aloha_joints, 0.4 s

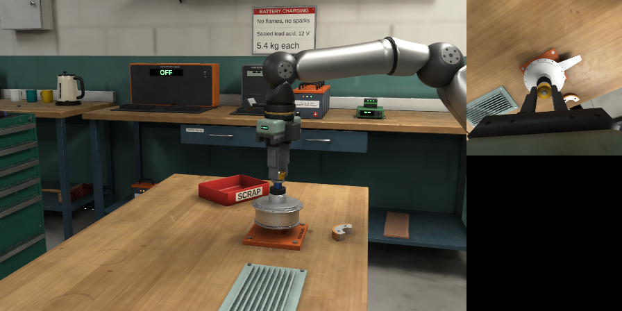R joints 25 35 54 75 -28 83 -131, 600 72 150, 0 0 -100, -38 -92 0, 28. Torso joints 394. Camera 418 1104 406, 26 -94 -21, -96 -27 0
[0.442, 0.617, 0.945, 1.309, -0.492, 1.453, -2.286, 0.26, 0.394]

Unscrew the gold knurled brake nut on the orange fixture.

[0.441, 0.617, 0.943, 1.308, -0.492, 1.453, -2.287, 0.00, 0.394]
